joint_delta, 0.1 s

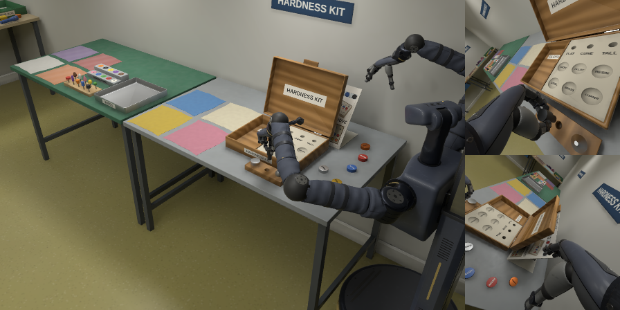R joints 4 146 37 93 -45 79 -147, 408 -229 360, 0 0 -100, 100 0 0, 96, tips 15 -12 123, 21 106 124, 4 106 125, -13 107 122, -28 104 102. L joints 109 47 -88 85 93 -71 15, 622 222 127, 0 0 -100, -91 42 0, 19, tips 15 -29 124, 25 -62 126, 6 -63 125, -10 -42 56, -22 -41 51. Torso joints 448. Base. Camera -400 1415 1123, 61 -58 -55, -69 -72 -1

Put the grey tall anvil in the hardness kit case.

R500499500502500499501500 L519462489504497497545485t503478493i497513496m500509496r499500500l500500500 B500500500
